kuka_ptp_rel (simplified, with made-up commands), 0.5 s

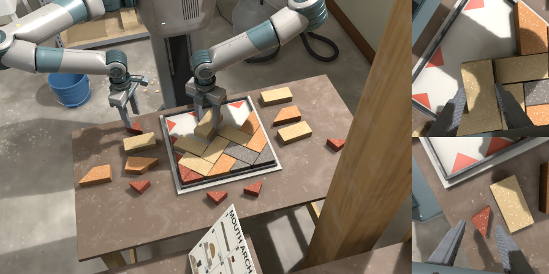R joints 104 55 -118 142 -98 74 -151, 395 -256 896, 0 0 -100, 84 -54 0, 55. L joints 102 15 -110 112 -85 70 49, 502 3 913, 0 0 -100, 71 71 0, 55. Torso joints 690. Base. Camera 1407 -165 1980, -61 10 -78, 24 97 -6

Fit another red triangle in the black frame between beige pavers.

R: PTP_REL {A1 -0.11, A2 -0.35, A3 0.12, A4 -0.05, A5 0.00, A6 -0.02, A7 0.31}
L: PTP_REL {A1 0.01, A2 0.24, A3 -0.05, A4 0.14, A5 -0.06, A6 -0.01, A7 -0.10}
L: GRIP(45.3)
